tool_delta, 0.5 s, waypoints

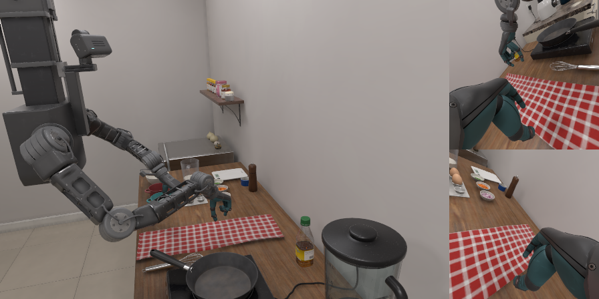R -55 678 1223, -2 100 -1, 70 2 72, 27, tips 15 18 124, 15 76 125, 7 43 74, -10 40 66. L -279 673 1362, 0 100 0, -92 0 40, 27, tips 15 -18 125, 15 -76 126, 6 -43 74, -10 -41 66. Base. Camera 827, -2 30 95, 100 5 0

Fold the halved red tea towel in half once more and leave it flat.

R531464584498499569499t500499500i500501500m500500500r500500500 L414383588501500432501t500500500i500499500m500500500r500500500 B500500500
